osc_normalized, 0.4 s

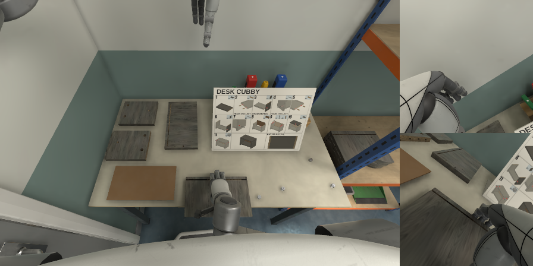R 331 -87 806, -2 0 -100, 100 -8 -2, 104, tips 6 -38 115, 25 135 119, 7 135 120, -12 135 116. L 671 -76 1308, 0 0 -100, -100 0 0, 104, tips 9 10 133, 25 -112 135, 7 -113 135, -11 -113 131. Base. Head -5 56. Camera 126 -7 1587, 56 -5 -83, -9 -100 0

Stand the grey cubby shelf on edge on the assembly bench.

[-0.002, 0.000, 0.047, 0.000, 0.000, 0.000, -1.00, 0.006, -0.033, -0.020, 0.000, 0.023, -0.013, 0.000, 0.023, -0.009, 0.000, 0.013, -0.015, 0.000, 0.000, 0.000, 0.000, 0.000, 0.000, -1.00, 0.000, 0.000, 0.000, 0.000, 0.000, 0.000, 0.000, 0.000, 0.000, 0.000, 0.000, 0.000, 0.000, 0.000, 0.000, 0.000, 0.000]
